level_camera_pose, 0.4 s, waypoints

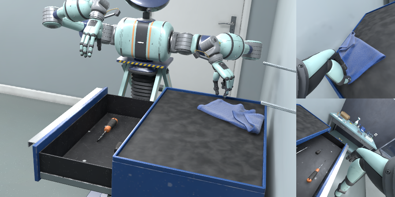R -212 438 1591, 0 100 0, -29 0 -96, 96, tips 15 -12 123, 21 106 124, 4 106 125, -13 107 122. L 348 571 1504, 2 100 0, -66 2 75, 13, tips 15 -27 125, 16 -67 126, 6 -43 74, -10 -40 66. Camera 779, 2 38 93, 100 -6 0
R447609648500600500471500404096t500500500i500500500m500500500r500500500 L587643626502600500434502575013t500500500i500500500m500500500r500500500

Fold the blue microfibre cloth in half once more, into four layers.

L593633621501600500434501576013i500501500
